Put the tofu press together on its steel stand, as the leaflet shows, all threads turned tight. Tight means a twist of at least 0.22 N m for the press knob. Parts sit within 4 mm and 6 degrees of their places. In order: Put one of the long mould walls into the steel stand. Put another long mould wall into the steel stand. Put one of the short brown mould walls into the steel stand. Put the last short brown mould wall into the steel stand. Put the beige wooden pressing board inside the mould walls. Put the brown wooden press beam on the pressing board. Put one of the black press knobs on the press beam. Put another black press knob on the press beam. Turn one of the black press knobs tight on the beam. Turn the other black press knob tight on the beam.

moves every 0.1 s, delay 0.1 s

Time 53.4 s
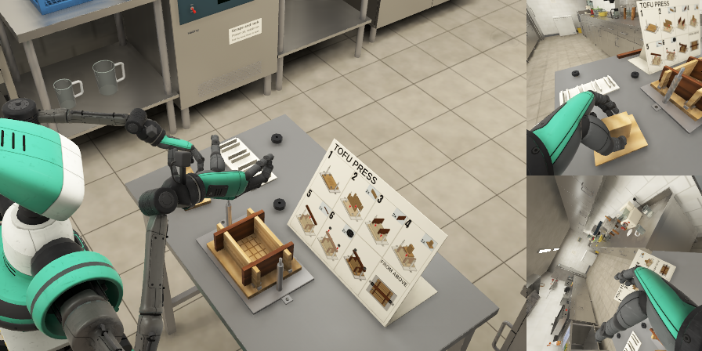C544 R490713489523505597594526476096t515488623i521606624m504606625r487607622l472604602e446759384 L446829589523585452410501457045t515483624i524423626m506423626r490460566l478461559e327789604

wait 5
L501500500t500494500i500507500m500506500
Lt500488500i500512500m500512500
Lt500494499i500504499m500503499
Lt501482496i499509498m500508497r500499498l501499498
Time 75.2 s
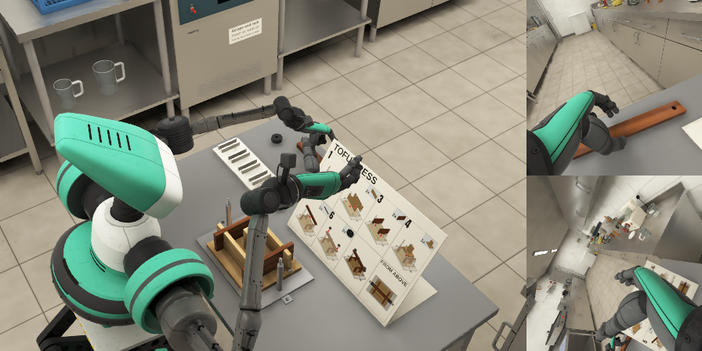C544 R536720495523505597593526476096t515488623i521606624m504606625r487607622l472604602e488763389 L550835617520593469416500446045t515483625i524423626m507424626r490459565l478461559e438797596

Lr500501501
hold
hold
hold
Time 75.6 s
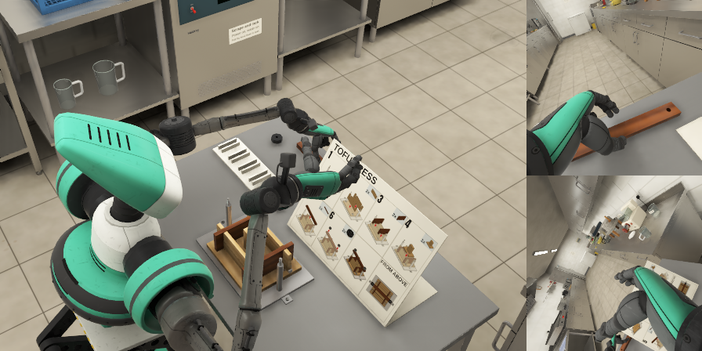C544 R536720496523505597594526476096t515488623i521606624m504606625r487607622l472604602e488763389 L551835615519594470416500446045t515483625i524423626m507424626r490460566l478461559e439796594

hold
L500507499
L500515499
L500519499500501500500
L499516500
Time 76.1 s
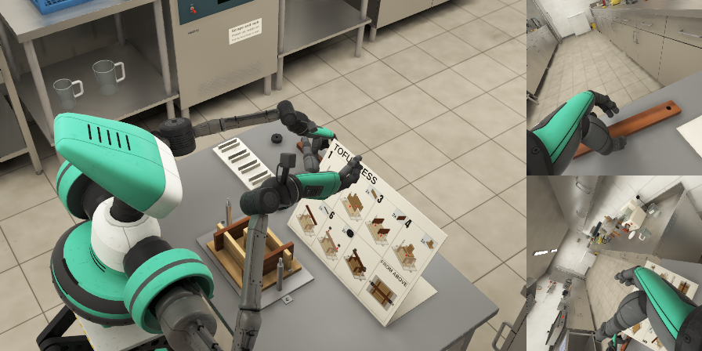C544 R536720495523505597594526476096t515488623i521606624m504606625r487607622l472604602e488763389 L551838614519594470416500446045t515483625i524423626m507424626r490460566l478461559e439798594

L499513500
L500508500
L500504499
hold
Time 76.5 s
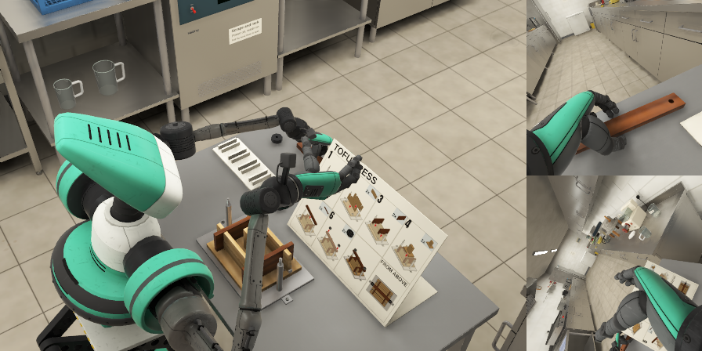C544 R536720496523505597594526476096t515488623i521606624m504606625r487607622l472604602e488763389 L551844615519594470416500447045t515483625i524423626m507424626r490460566l478461559e440800594

L500500500
hold
hold
L500500500t500497500i500505500m500504500
Lt500494500i500507500m500506500
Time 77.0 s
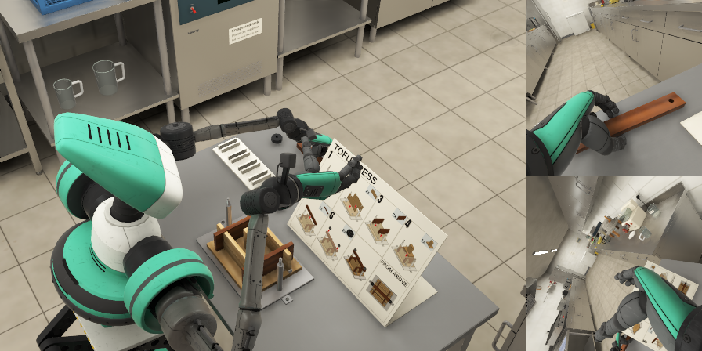C544 R536720496523505597594526476096t515488623i521606624m504606625r487607622l472604602e488763389 L551844614519594470416500447045t515483625i524423626m507424626r490460566l478461559e440800593

Li500508500m500506500
Lt500495500i500508500m500506500
Lt500496500i500508500m500506500
Lt500495500i500503499m500506500
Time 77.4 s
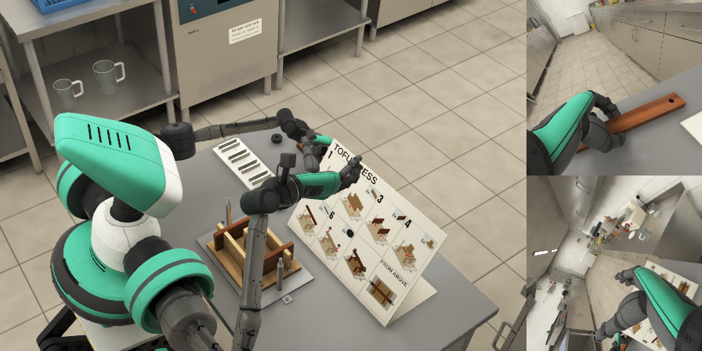C544 R536720496523505597594526476096t515488623i521606624m504606625r487607622l472604602e488763389 L551844614519594470416500447031t515477625i524432626m507431626r490460566l478461559e440800593

Lt500500499m500503500
Lt501490498i499508498m499504498r500500499
L498495499t502481495i498512497m499508496r500500497l501500498
L494489499t502474493i498514496m499510495
L485482498r500500497l501499497e480494518
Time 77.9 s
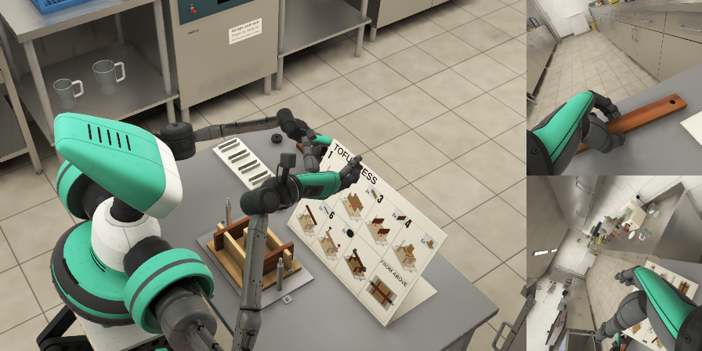C544 R536720496523505597593526476096t515488623i521606624m504606625r487607622l472604602e488763389 L551844614519594470416500446028t515477624i524435626m506434625r490460565l479461559e439800594

L475480497r500500497
L464480496l500500498
L455481494r500500497l500500498
L450482493499499500500
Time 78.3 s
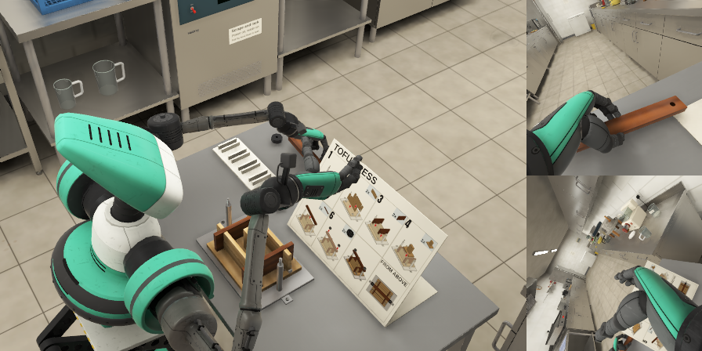C544 R536720496523505597594526476096t515488623i521606624m504606625r487607622l472604602e488763389 L542836613519594471416501446027t514476624i524435626m506434625r490460561l479460555e427799603

L448483493t504476493r500499497l500499498
L447483493e448492515
L448483492r500499498l500499498
L452481488
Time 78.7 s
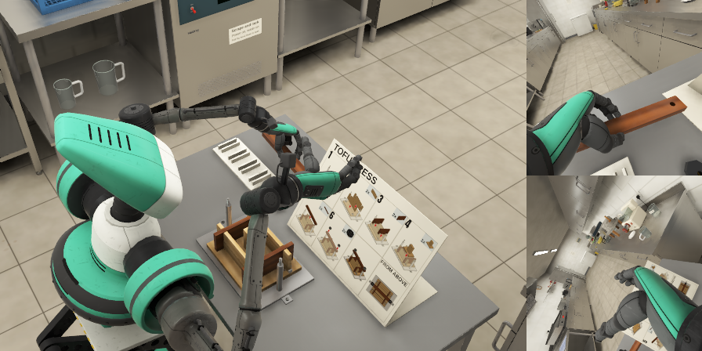C544 R536720496523505597594526476096t515488623i521606624m504606625r487607622l472604602e488763389 L520829610520593471416501445027t514476624i524435626m506434625r490459558l479459553e405798612

L457478483
L463475477r499499499l500499499
L469473470500500501500
L477472464
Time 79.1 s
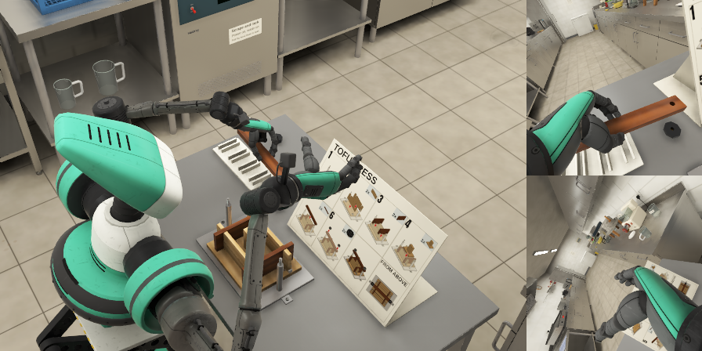C544 R536720496523505597594526476096t515488623i521606624m504606625r487607622l472604602e488763389 L502821603520593470416501445027t514476624i524435626m506434625r490459557l478458552e388794613

L483475459r500498499
L490480455e506490501
L495486451e513493502
L498490449500500500500
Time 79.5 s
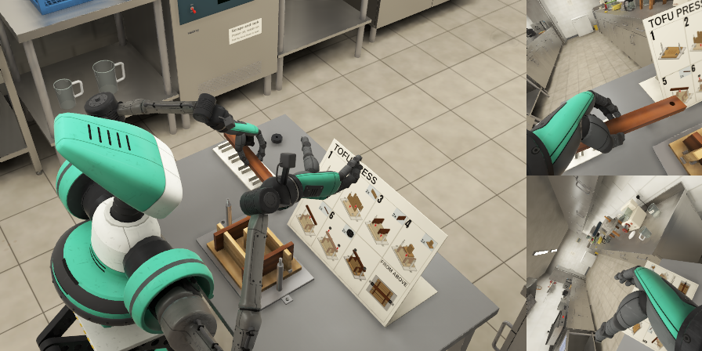C544 R536720496523505597594526476096t515488623i521606624m504606625r487607622l472604602e488763389 L494811586520593471417501445027t514476624i524435626m506434625r490457556l478458551e385790614

L500494447500499500500
L502495446
L502495446
L502495447
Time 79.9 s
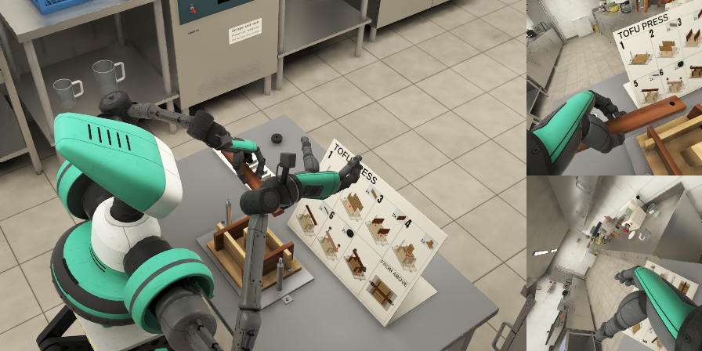C544 R536720496524505597593526476096t515488623i521606624m504606625r487607622l472604602e488763389 L494808564521593471417501444027t514476624i524435626m506434625r490457556l478458551e398789614

L502495447e547491489
L502495448499499500500e548487484
L502495450
L501495458
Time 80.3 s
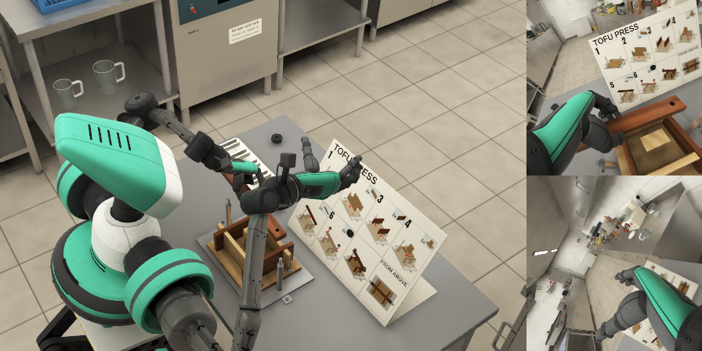C544 R536720496524505597593526476096t515488623i521606624m504606625r487607622l472604602e488763389 L495806541521593471418501443027t514476624i524435626m506434625r490457556l478458551e417786609

L501497467
L501498480500500500500
L500499489
hold
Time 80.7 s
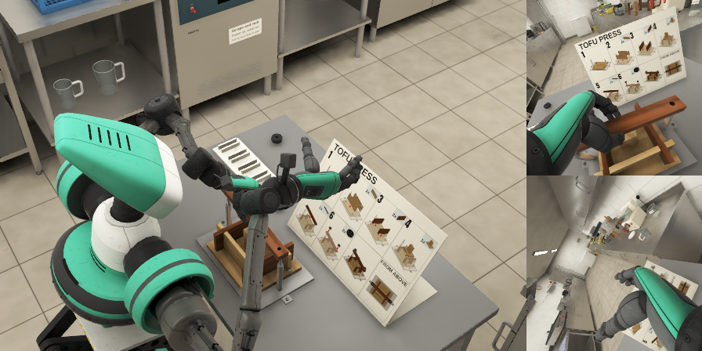C544 R536720495524505597593526476096t515488623i521606624m504606625r487607622l472604602e488763389 L495805527521593471418501443027t515476624i524435626m506434625r490457556l478458551e431783602

L500499499500500500500
L500499500
hold
L500500500
L500504500498499499500
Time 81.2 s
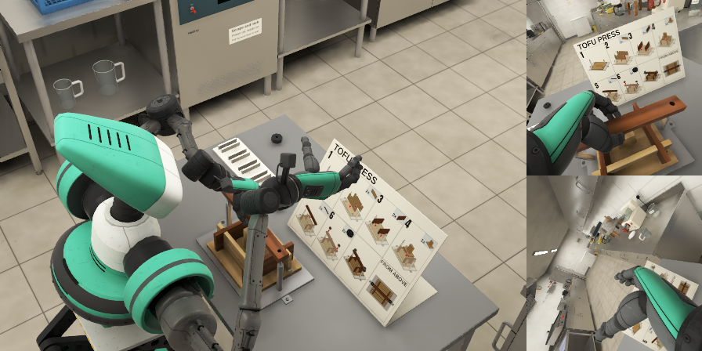C544 R536720495523505597594526476096t515488623i521606624m504606625r487607622l472604602e488763389 L495805525521593471418501443027t515476624i524435626m506434625r490457556l478458551e432783601

L501507499496498499500
L501507499496498499500
L500504500
L500504500500500500500
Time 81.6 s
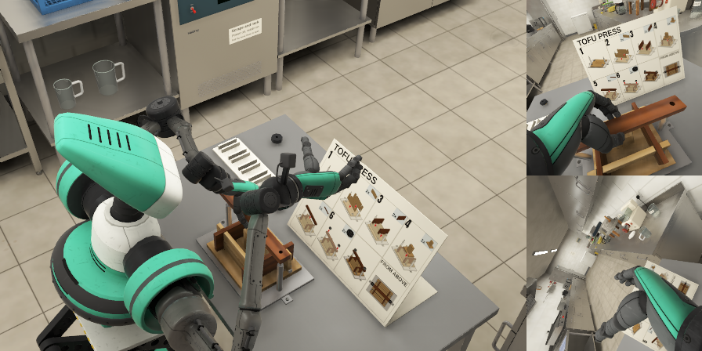C544 R536720496523505597594526476096t515488623i521606624m504606625r487607622l472604602e488763389 L496807525523592468419499441027t515476624i524435626m506434625r490457556l478458551e431785602

L500505500
L499505500
L499505500
L500505500
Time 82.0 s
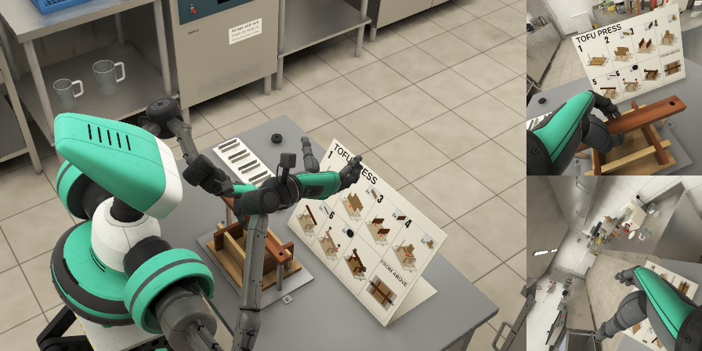C544 R536720495523505597594526476096t515488623i521606624m504606625r487607622l472604602e488763389 L496809525523592467419499441027t515476624i524435626m506434625r490457556l478458551e431786602

L500505500
hold
hold
hold
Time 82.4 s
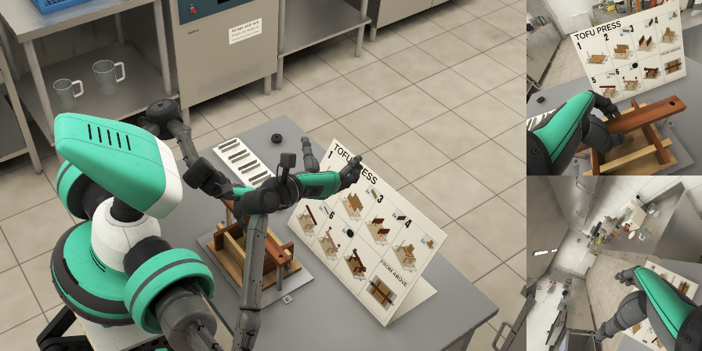C544 R536720495523505597594526476096t515488623i521606624m504606625r487607622l472604602e488763389 L496811525523592468419499441027t515476624i524435626m506434625r490457556l478458551e431787602

L500504501
L500509501
L499511500
L499510500
